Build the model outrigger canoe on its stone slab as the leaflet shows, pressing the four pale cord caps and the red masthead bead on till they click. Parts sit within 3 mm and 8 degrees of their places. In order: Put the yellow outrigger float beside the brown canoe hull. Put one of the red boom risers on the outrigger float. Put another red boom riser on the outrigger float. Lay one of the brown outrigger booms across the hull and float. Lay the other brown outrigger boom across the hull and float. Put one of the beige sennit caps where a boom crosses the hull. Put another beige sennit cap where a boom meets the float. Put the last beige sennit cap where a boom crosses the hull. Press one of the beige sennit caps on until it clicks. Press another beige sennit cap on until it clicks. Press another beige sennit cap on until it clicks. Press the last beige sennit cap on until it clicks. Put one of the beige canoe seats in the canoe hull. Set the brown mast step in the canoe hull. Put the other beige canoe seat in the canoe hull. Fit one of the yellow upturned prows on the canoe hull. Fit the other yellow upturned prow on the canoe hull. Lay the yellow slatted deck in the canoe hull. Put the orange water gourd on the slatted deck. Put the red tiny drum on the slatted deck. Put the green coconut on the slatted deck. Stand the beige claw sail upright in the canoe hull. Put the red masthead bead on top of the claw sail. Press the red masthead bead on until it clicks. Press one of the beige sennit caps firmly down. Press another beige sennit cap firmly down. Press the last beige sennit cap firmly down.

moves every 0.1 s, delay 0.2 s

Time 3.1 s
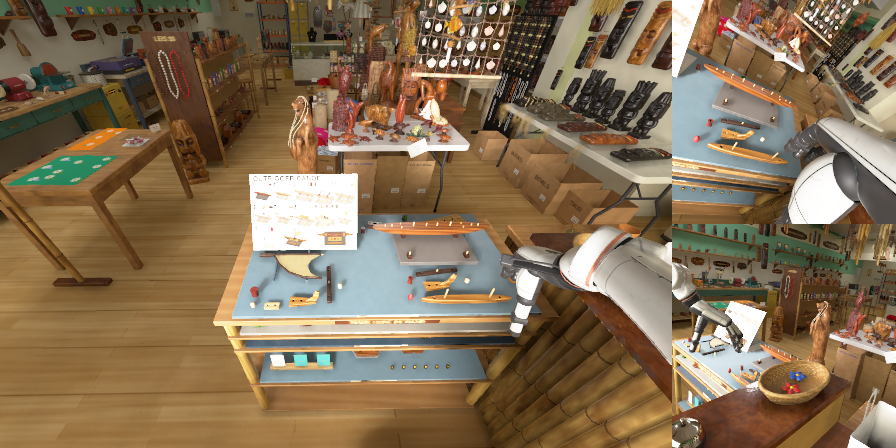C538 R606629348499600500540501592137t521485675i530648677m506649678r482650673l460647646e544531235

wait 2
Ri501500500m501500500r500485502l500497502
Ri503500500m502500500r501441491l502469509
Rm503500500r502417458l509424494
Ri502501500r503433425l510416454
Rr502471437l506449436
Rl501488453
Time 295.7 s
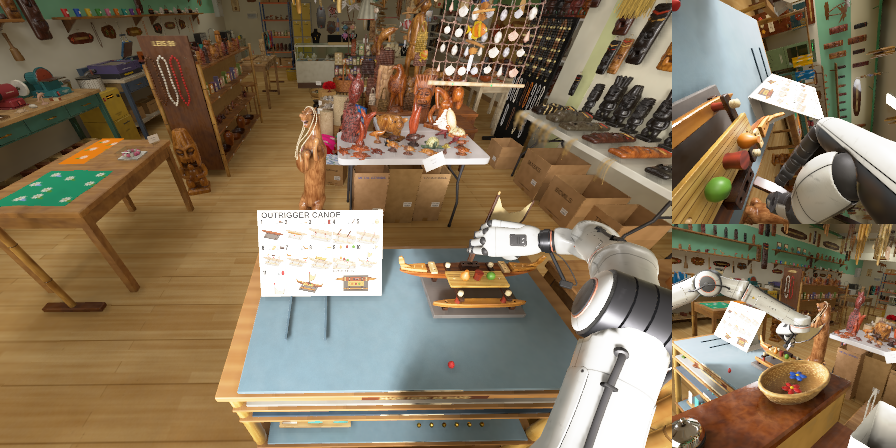C538 R620655415486573567402482499004t524545677i523577679m509564589r485561579l469560572e599576302

R499503499501499498500
R499503499501499498500
R499504499
R499504499
R499503500
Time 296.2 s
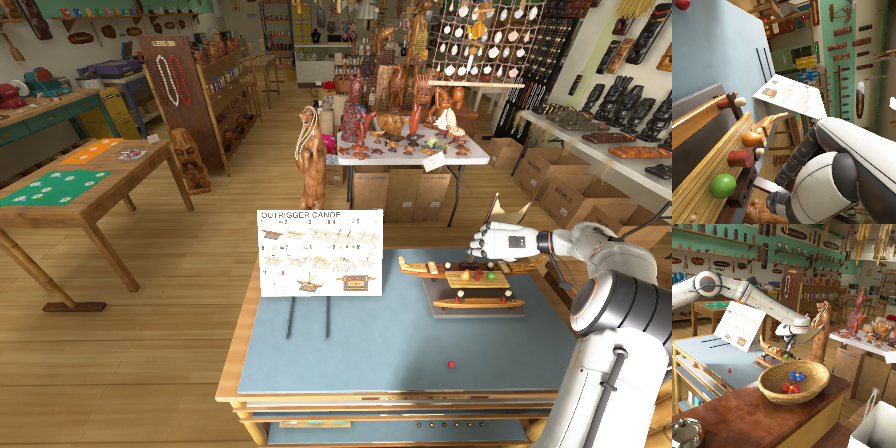C538 R620656415487572568401485497004t524545678i523577679m509564588r485561579l469560572e599576302

R500501502
R500500503
R500500502
R502499500
R503499499
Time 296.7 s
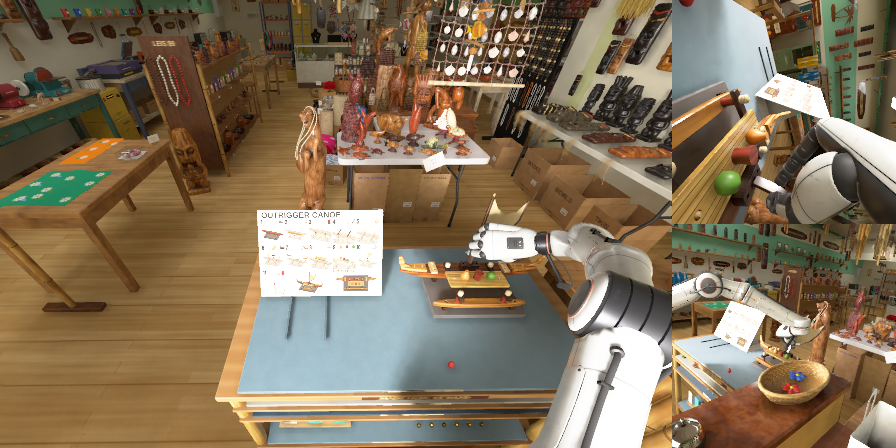C538 R620658416487573568401485497004t524545678i523577679m509564588r485561579l469560572e599578303

R504499499
R503499499501500500500
R500500497505501497500
R497501494510502494500
R495501492512502492500t500517495i503482493m500500501
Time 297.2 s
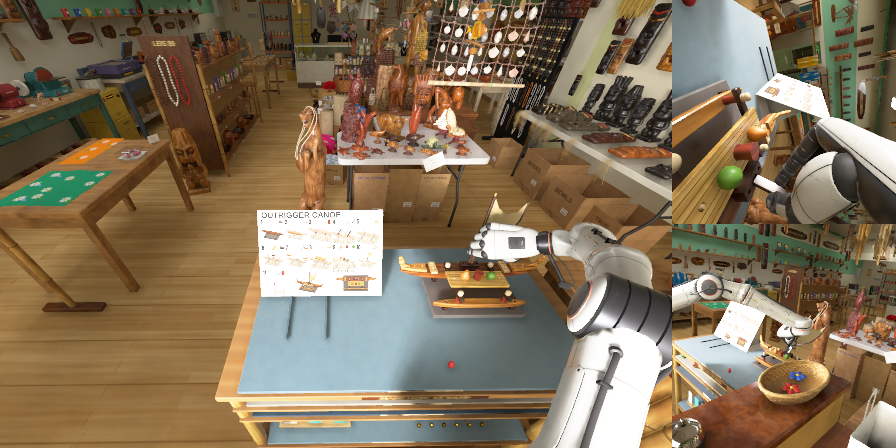C538 R622658417487572568401485497004t524545678i523577679m509564588r485561579l469560572e600579303

R496501492511501492500t501520494i504480492
R496502493510501493500t500523493i504477491
R496504493510501493500t501526492i505475489
R495504493509500493500t501529491i505473488
R496504493507500494500t500522493i504479491m500500499
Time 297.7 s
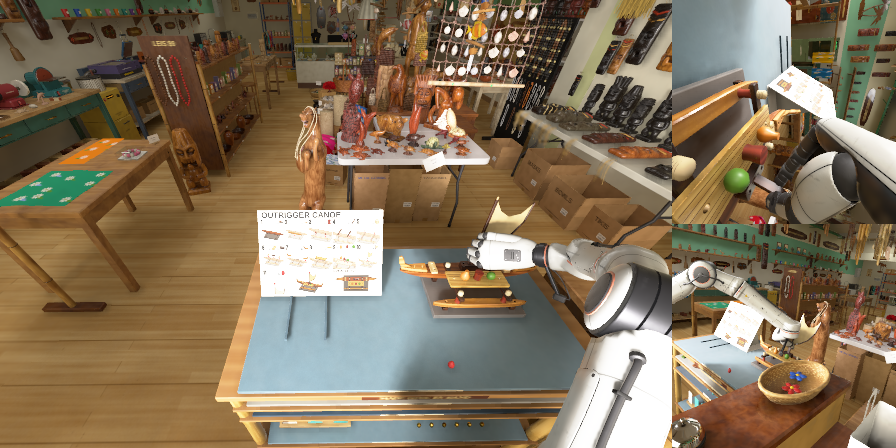C538 R620659414498559581400499498004t524545678i523576678m509564589r485561579l469560572e596567298

R497502496504500497500t499515496i502486495
hold
hold
R500499499t500515496
hold
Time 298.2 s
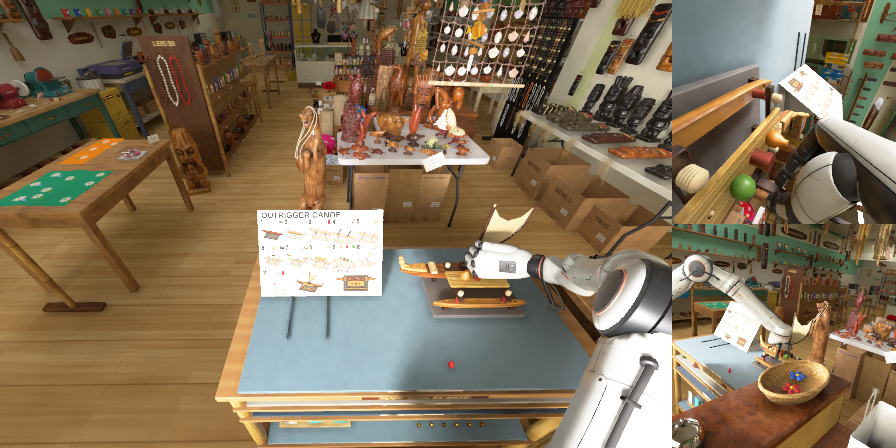C538 R619660413503549587400507499004t524545678i523577678m509564589r485561579l469560572e594563295

R499501498500500501500
R499502497500500502500
R500504498499501503500
R500504499498502504500
R500505499497502505500
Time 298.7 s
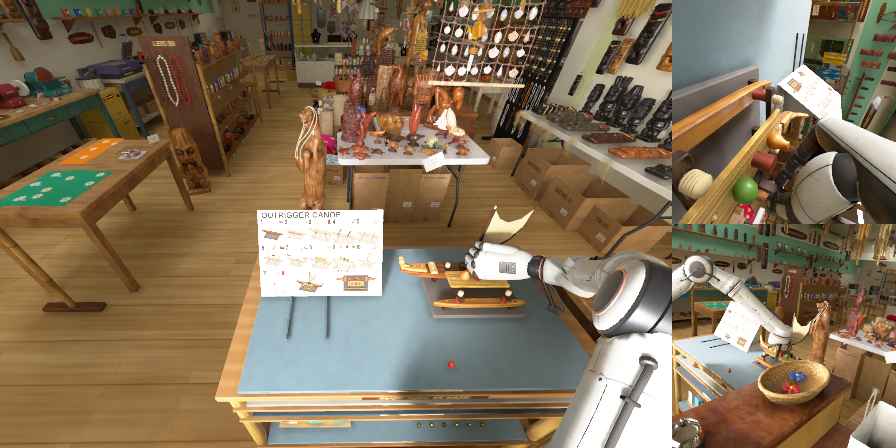C538 R619661412502550587400505499004t523545678i523577678m509564588r485561579l469560572e594564295

R500504499497501505500
R500504500498501504500
R499503500499501503500
R499502499
Rt503516496i503483494
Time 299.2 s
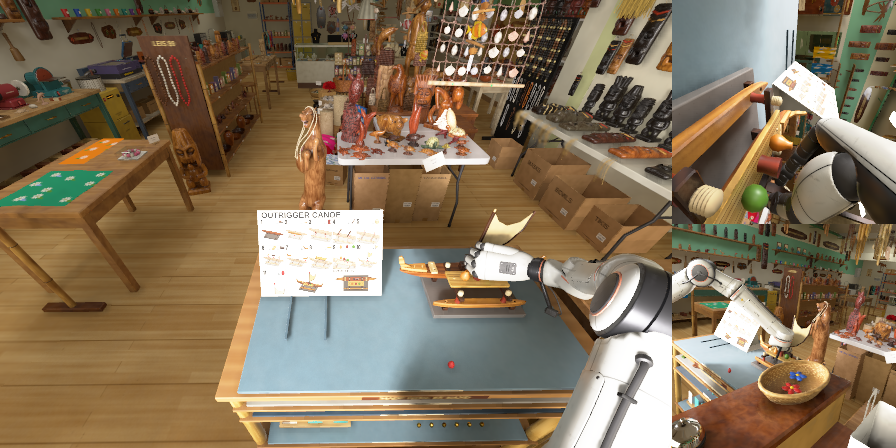C538 R619664412500554584400497502004t522545678i523577679m509564588r485561579l469560572e596567297

Rt504519495i504481493
Rt504522494i504478491
Rt503517495i503482493
Rt501506499i500494498l500500501
Rt500499500i500501500l500500501
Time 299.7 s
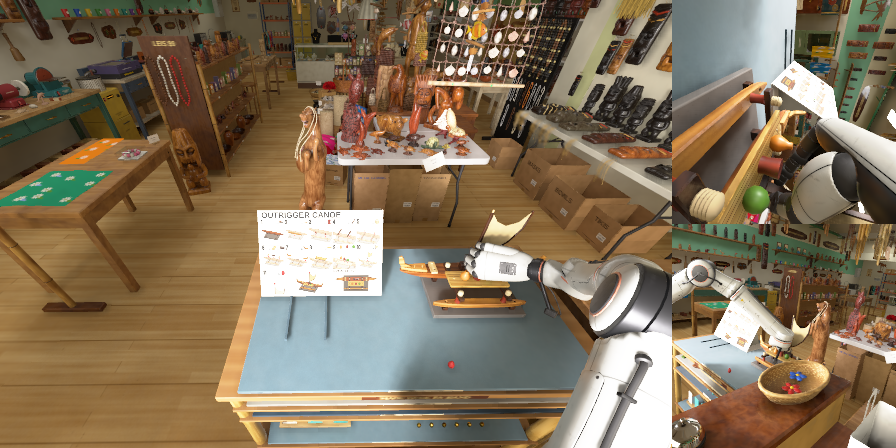C538 R619664412500554584400496502004t522546678i524577679m509564588r485561579l469560572e596567297

Rt500499500i499501500l501500500
Rt500498500i499502500l501500500
Rt500498500i499502500
Rt500496499i499507499m500499503r500499502l500499502
Rt500493499i498514500m500496506l500500504
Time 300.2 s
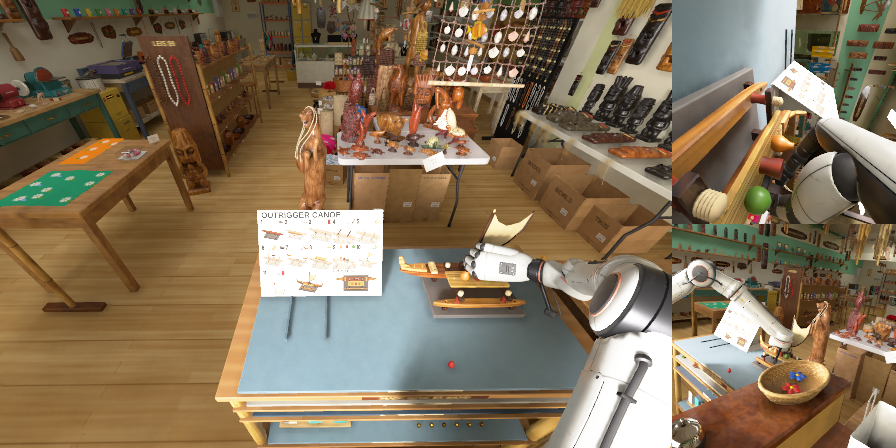C538 R619665412500554584400496502008t521543678i523579679m509564588r485561579l468560572e596567297

Rt500489499i499517500m500500507r500497508l501498505
Ri499514500m500497507r500498505l502497508
Rt500497500m499500510r500498509l501498505
Rt500502500r500499507l500500504
R500498498m500502505r500499506l501500502
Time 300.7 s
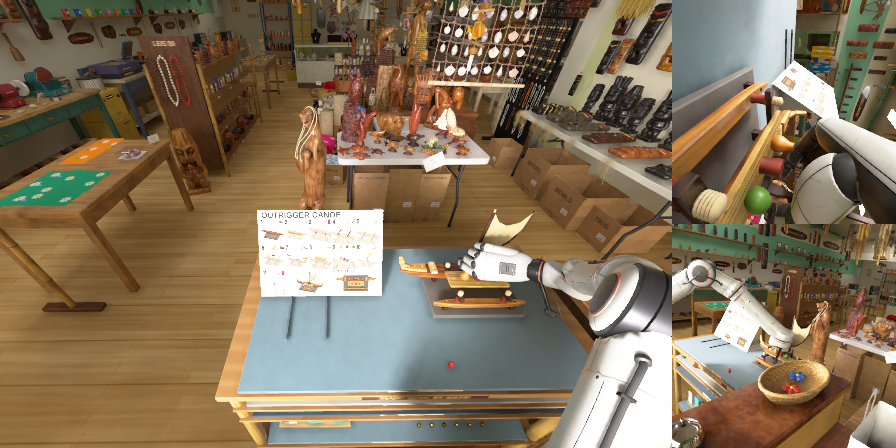C538 R619665412500554584400496502027t521531677i521598678m509561598r485558586l469556580e596567297

R500494494i500499500l501500502
R500489489m500500502
R500481480l501499502
R500475473
R501472470
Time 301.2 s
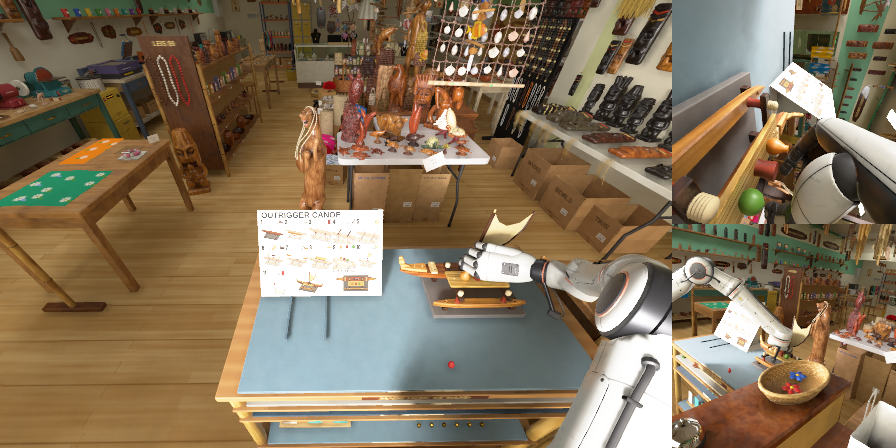C538 R619662410500554584400496502026t521534677i521600678m509562605r486557594l469557583e596565295

R500473472
R500480480
R500488487
R500495494
hold
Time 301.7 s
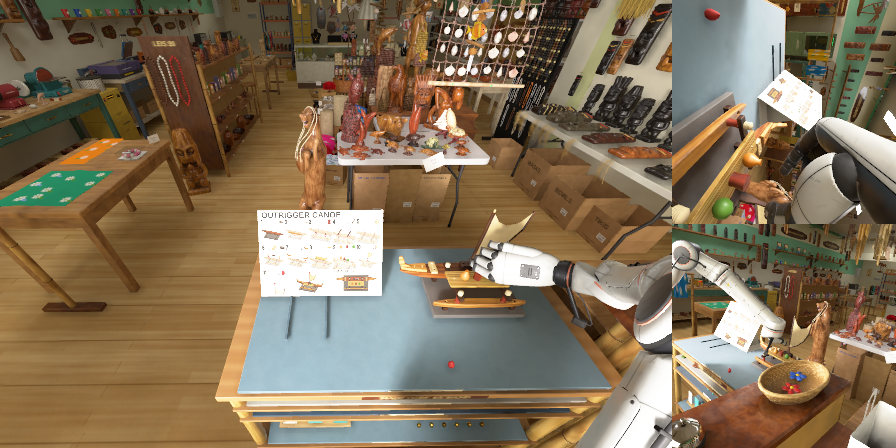C538 R619649396500554584400496503026t521534677i521600678m509561605r486557594l470555584e591553285

hold
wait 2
Rt500495501i500507502m500500506
Rt500480503i502518503m498507531
Rt500466501i507535501m497538560
Rt501463498i510537497m498568559
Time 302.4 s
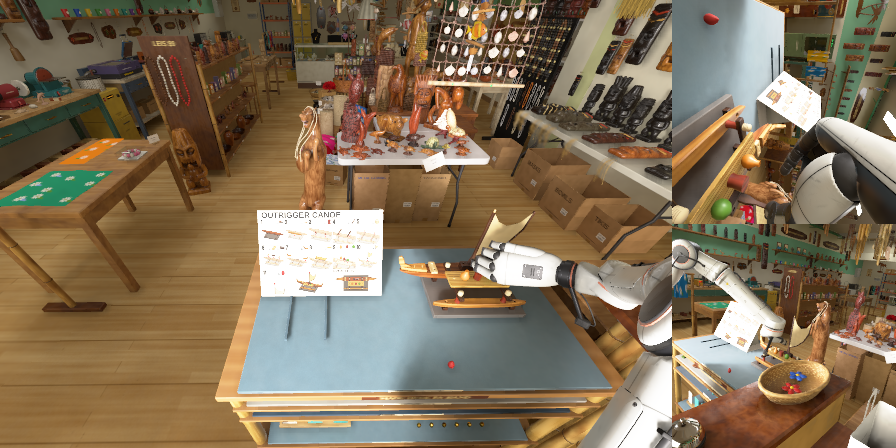C538 R619648395500554584400496502026t521534677i521600678m509561606r486557594l470555584e591553284

Rt500471496i505522497m502576535
Ri505513497m502543509
Rm502522501
Ri503503499
hold
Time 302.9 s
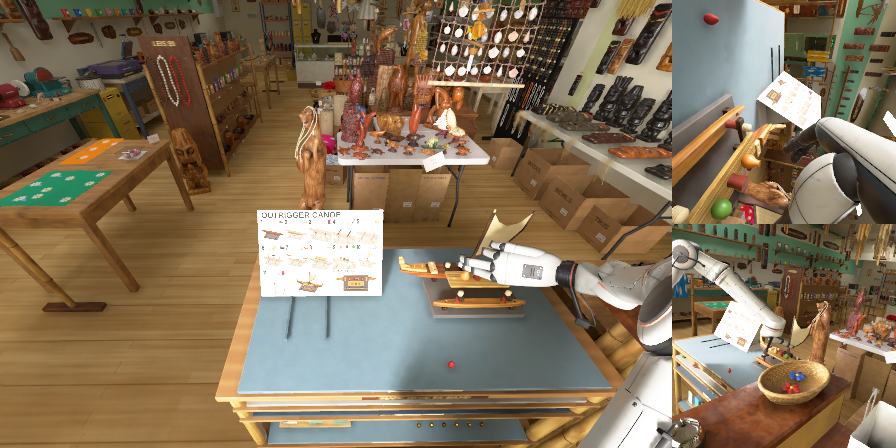C538 R619648395500554584400496502132t521487676i530644678m508637678r486557594l470555584e591553284

R499498498t500507502i500498501m500497500
R499495492t500512501i500492501m500490499
R499492487500502500500t500514501i500487501m500489500
R497491484502508502500t500510500m500488500
R494493483503514503500t500510500i500496498m500488500
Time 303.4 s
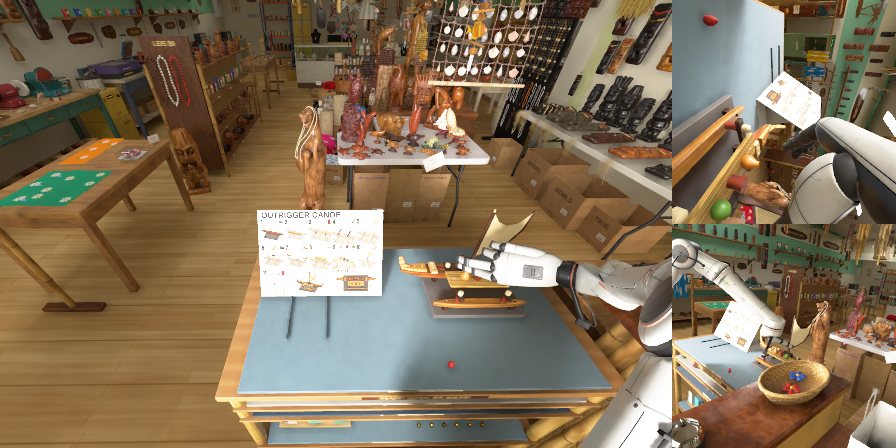C538 R619648394500554584400496502131t521492677i533644679m509644678r486557594l470555584e591552283

R492496482503517502500t500511500i500494499m500488500
R491497483503517501500t500511500i500489500m500488500
R489499484502517500500t500510500i500489500m500488500
R489501485501518498500t500509500i500489500m500488500
R487503485500518496500t500508500i500489500m500488500
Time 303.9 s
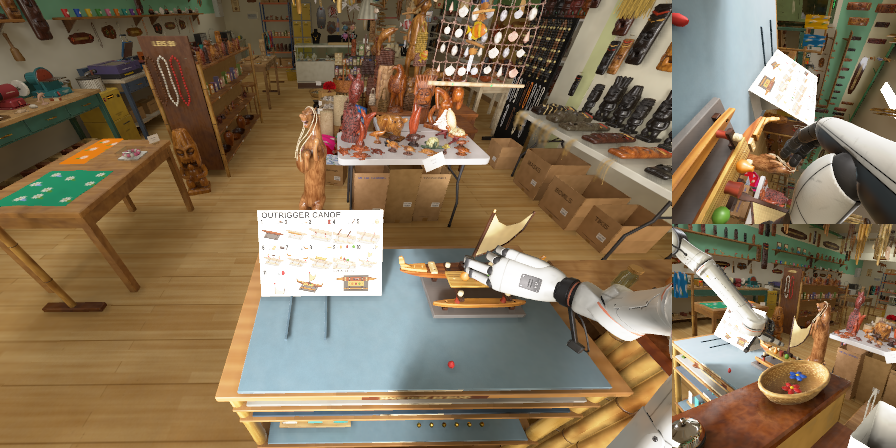C538 R617645385519550584404492527095t521510677i533628678m508624678r486557594l470555584e581542273

R487503485498517495500t500509500i500489500m500488500
R486504485497517494500t500509500i500488500m500488500
R486504486495516493500t500509500i500488500m501488500
R485506486493515493500t500510500i500488500m501488500
R486506487491514494500t500510500i500487500m500495500
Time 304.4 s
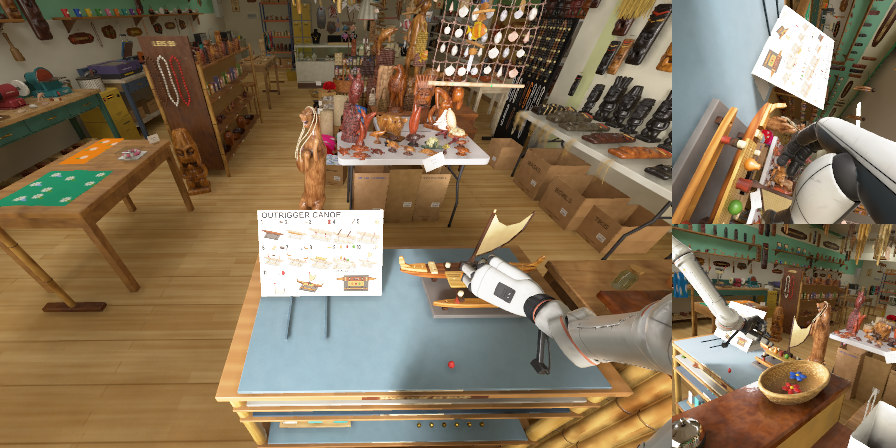C538 R613647377550549572418499557061t521524677i533610678m508604678r486557594l470555584e565534262

R486507487488513495500t500511500i500489500m500495500
R486506487487512497500t500505500i500494500
R486506487486510500500t500505500i500497500m500497500
R487506489486509503500t500503499i500498499m500498499
R490504492489506505500t500507498i500496499m500496499r500501497l500500498
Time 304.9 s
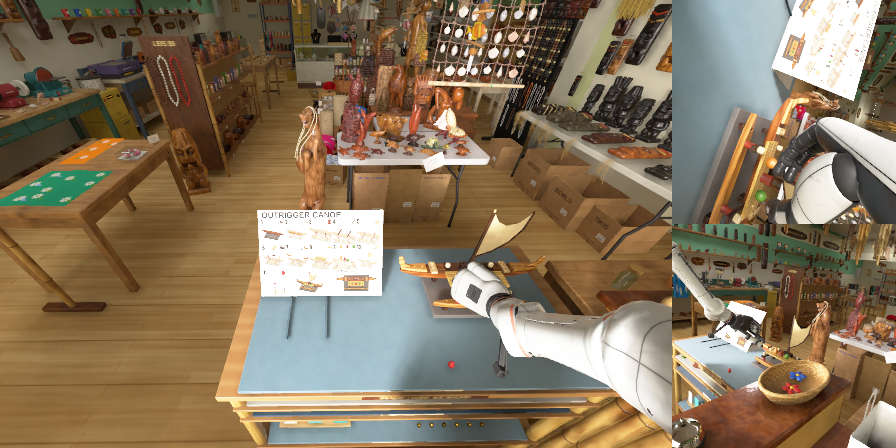C538 R607651368571554546437520575032t521539677i533591678m509592678r486557594l470555584e553531252

R492503495493503505500t500501500i500501500m499500500r501500500l500500501
R498500496495504503500m500501501r500500501l500500501
R499501495495504503500
R497502495495503504500
R494503494493504508500
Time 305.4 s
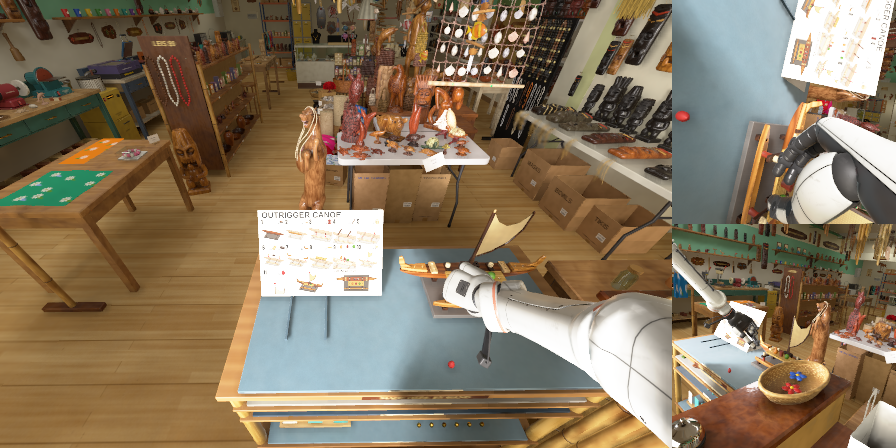C538 R602654363571564528443529577025t521543676i533590678m509589678r486557593l470555584e552531250

R493504492491505513500
R491505490491505517500
R491504489492505519500
R494504490493506518500
R496505490495506517500
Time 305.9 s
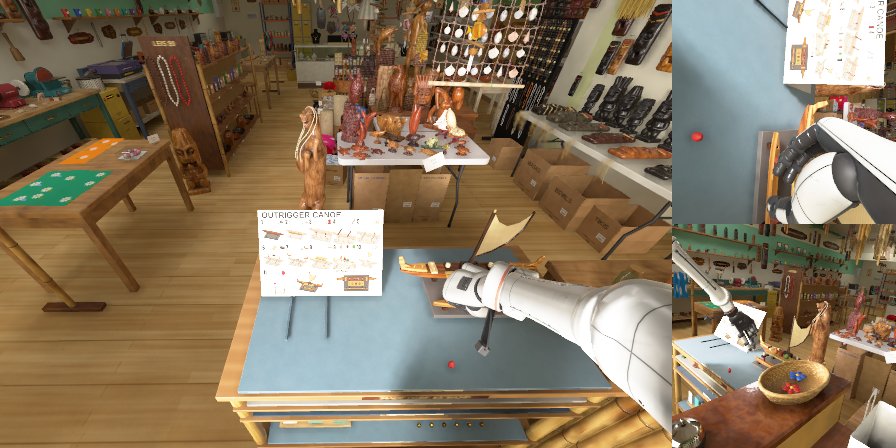C538 R599657358561579512445531577028t521542677i533591678m509590678r486557594l469555585e552531251

R497505489496505518500
R497505488497505518500
R497506487499506518500
R496507487500506518500
R496509487500506518500
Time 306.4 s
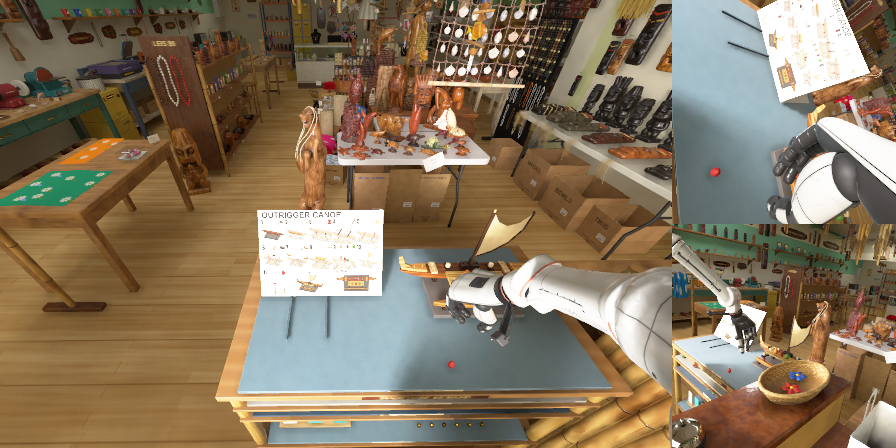C538 R593660352531595500444518580028t521542677i533591678m509590678r486557594l469555585e556532255

R495510487500506517500
R491515482500505512500
R486522478500503506500
R486528480500501502500
R490531486
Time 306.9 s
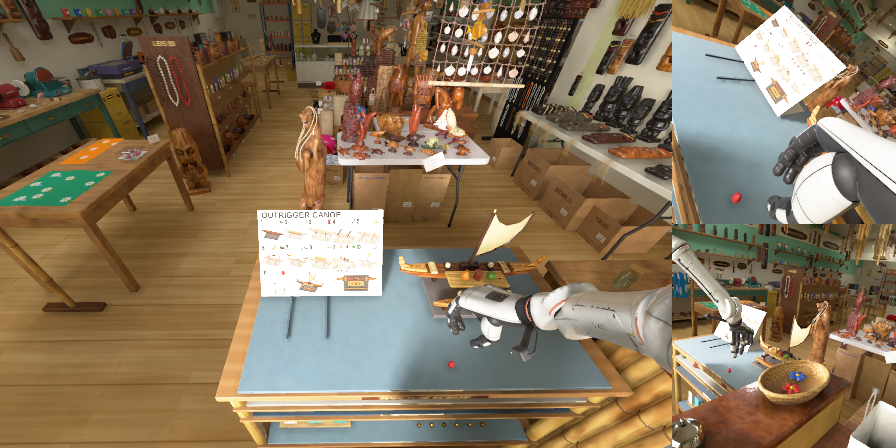C538 R588666345501600500450501586028t521542677i533591678m509590678r486557594l469555585e561533258

R495526492
R499518497
R500509499
hold
hold
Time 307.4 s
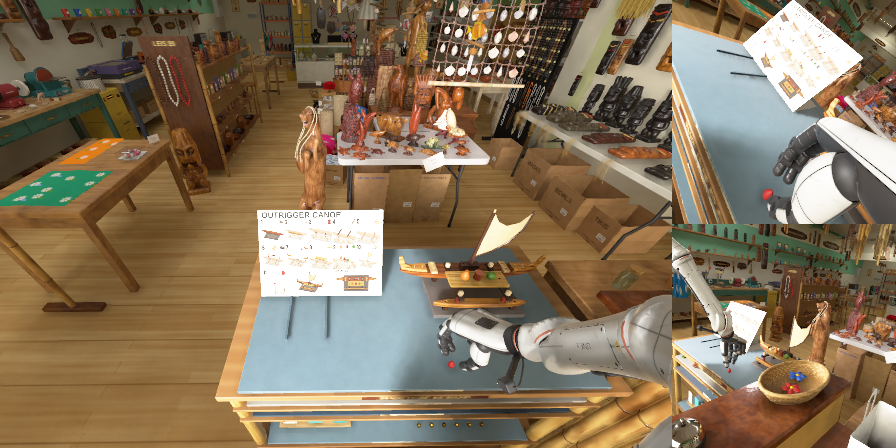C538 R584680339499600500450500587028t521542677i533591678m509590678r486557594l469555585e565534263

R500503499
R500509499
R500516499
R500519499
R500515500
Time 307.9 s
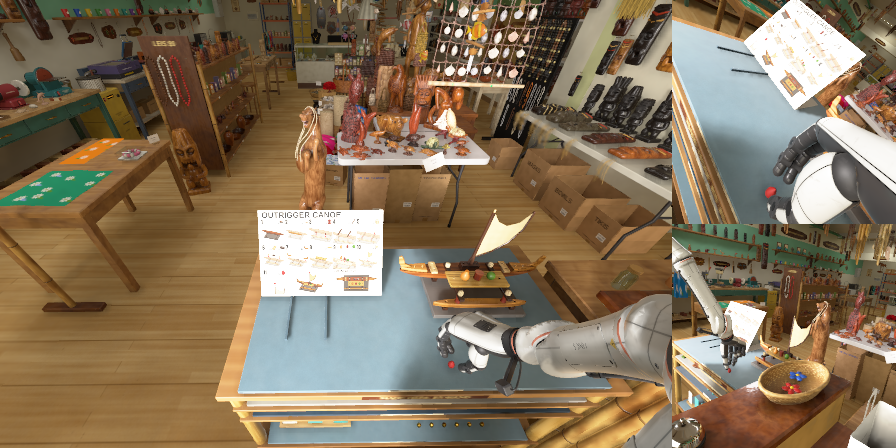C538 R584682339500600500450500587028t521542677i533591678m509590678r486557594l469555585e567535265

R500509500
R500504499
hold
hold
Rt500506500i500495500m500494500
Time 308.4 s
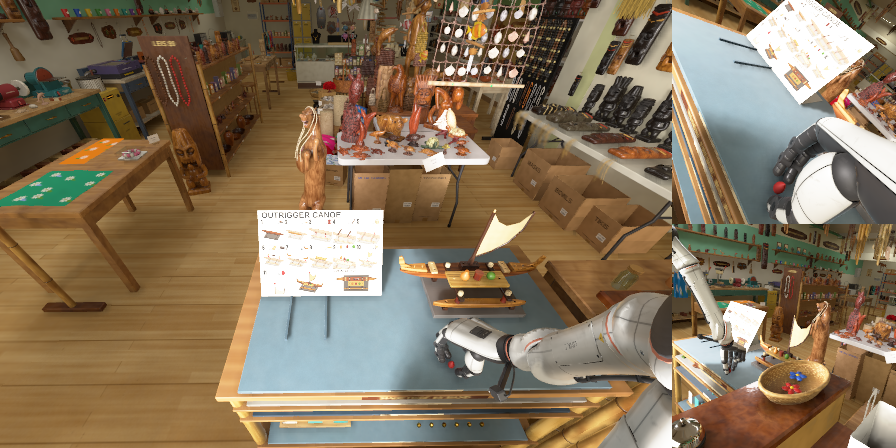C538 R584689339500600500450500587027t521542677i533591678m509590678r486557594l469555585e571538270

hold
Rt500506500i500495500m500494500
Rt500508499i500495500m500494499
Rt500508499i500495500m500494500
Rt500509499i500495500m500494500
Rt500509499i500495500m500495500
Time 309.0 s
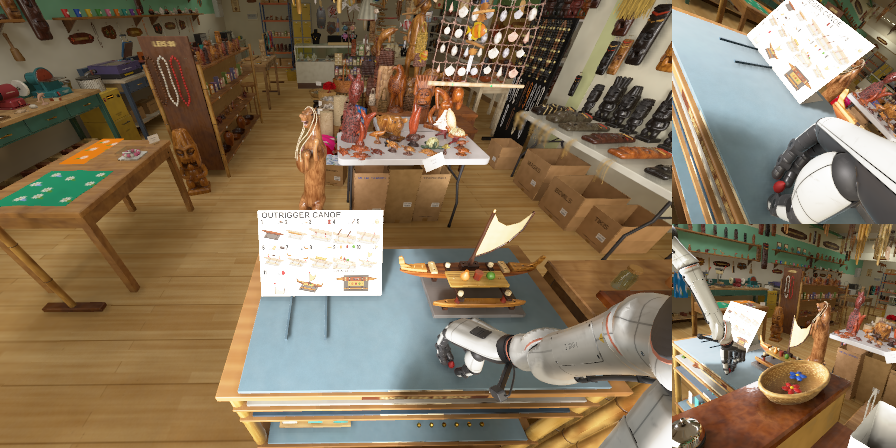C538 R584689339500600500450500587019t522544678i533586678m509584678r486557594l469555585e570537270

Rt500510499i500494500m500495500
Rt500512499i500494500
Rt500509497i500499499m500499499
Rt500513496i499498498m499498498r500500497l501500498
Rt501514495i499497498r500500496l501501496
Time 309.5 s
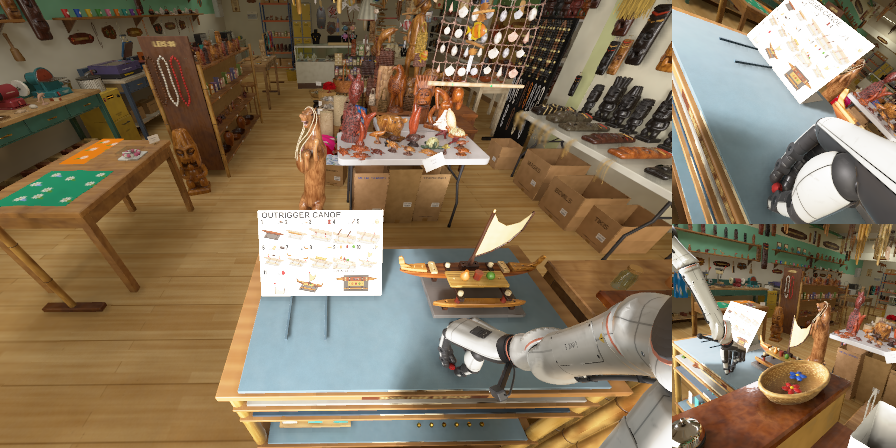C538 R584689339500600499450501587009t522546679i534578679m509575678r486557594l469555585e570537270

R499497501m500497499r500500496
R499488500t501512497i499495498r500500496l501501496
R500477500t501509498i498493498r500500496l501501497
R501467500i498493498r500501496l501501497
R501461501r500501496l500501497
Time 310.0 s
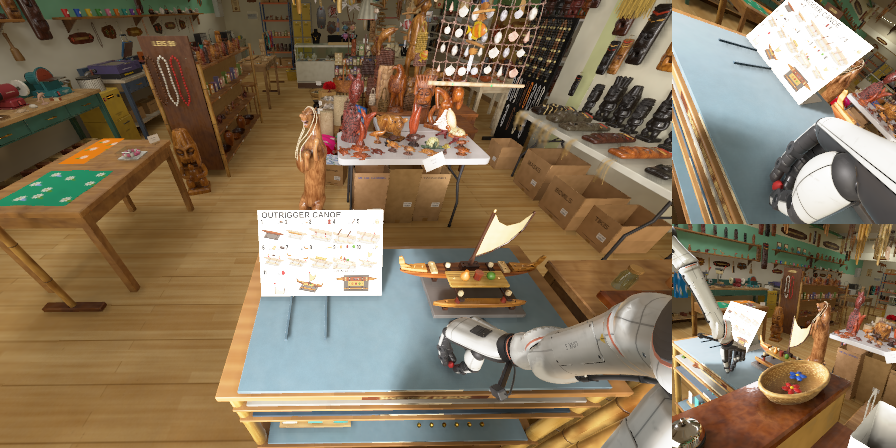C538 R584687339500600500450500587005t521551677i534580679m509575678r486557589l470557581e569537268

R502459502
R502460504499501501500i499494498r500501496l500501497
R503459505
R504458507499501500500r500501497l500501497
R505458509500502500500i498493498r499502498
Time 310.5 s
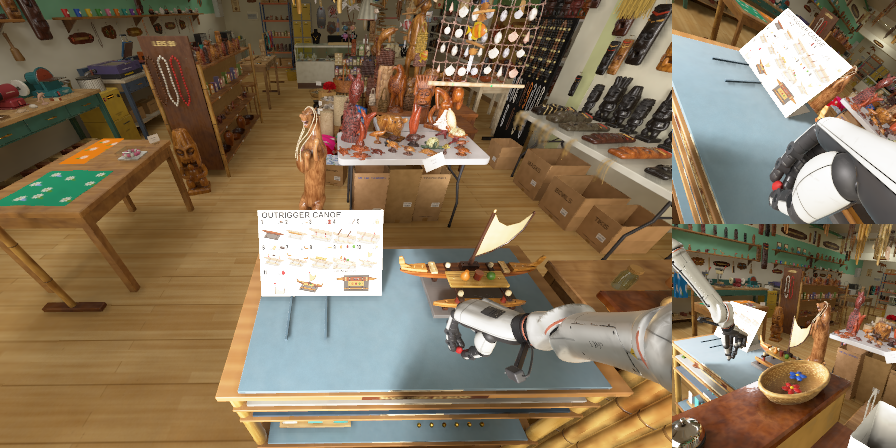C538 R584667340500600501451499587006t521550677i534579679m509575678r486558583l469558576e559532255

R507458511500503500500
R508458513
R509459516499503501500
R511460520499504501500
R513461523500504500500
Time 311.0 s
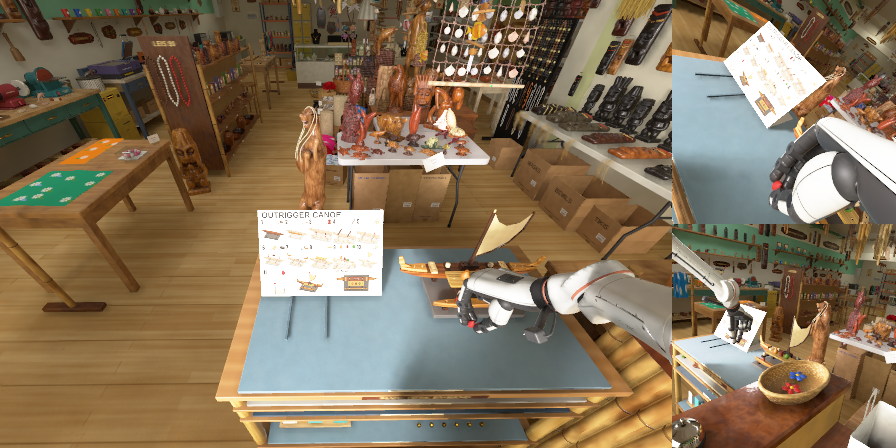C538 R587646345500600501454499589006t521550677i534579679m509575678r486560580l469559573e552531247

R515463526500505500500
R517465530500506500500
R519469533500507500500
R521472537501508500500
R522476540501508500500
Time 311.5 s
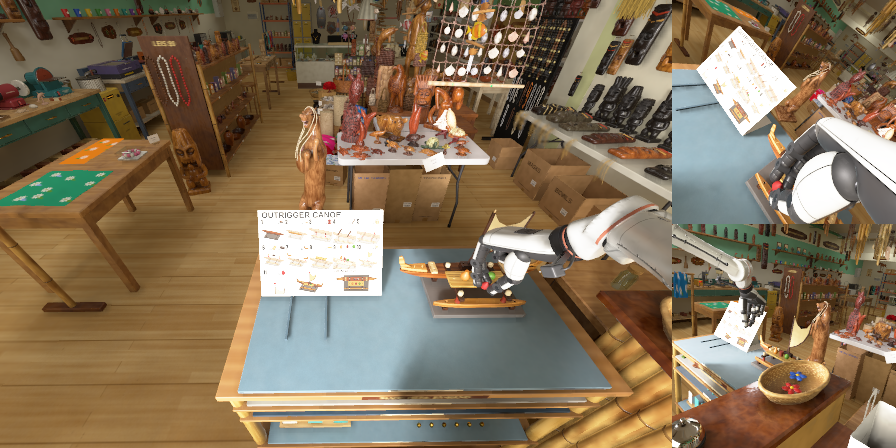C538 R595624359499600499462500593006t521550677i534579679m509575678r485560580l469559573e554531250

R524480543501508499500
R524483544501509499500
R525484545502509499500
R525484544502509499500
R525484544502509499500
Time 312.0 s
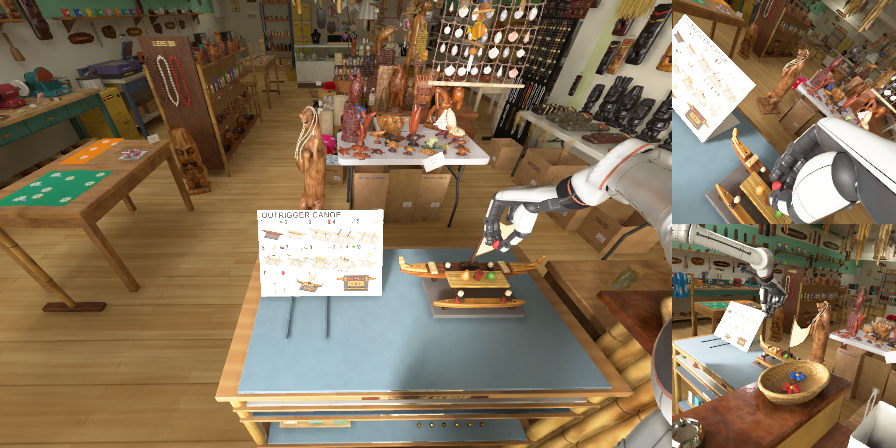C538 R608611381499600498477501597006t521550677i534579679m509575678r485560580l469559573e564535266

R525483545502509499500
R524486543502508499500
R522489539502508499500
R517495530502507499500
R510502518
